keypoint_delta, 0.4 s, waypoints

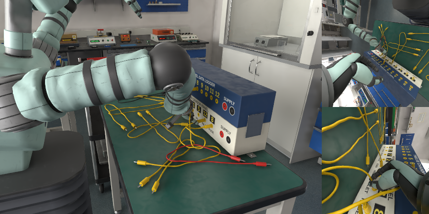R 129 407 810, 63 75 18, -22 -5 97, 0, tips 13 32 105, 17 43 106, 5 37 54. L -86 26 980, 42 79 44, -32 -33 89, 8, tips 12 -25 104, 13 -54 105, 6 -37 63. Base. Camera 458, 0 39 92, 100 1 0

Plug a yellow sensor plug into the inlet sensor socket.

R513495502494505497492504506t501513496i498488495m500501498 L499500500499498504502501496t500501500i500500500m500500499 B500500500
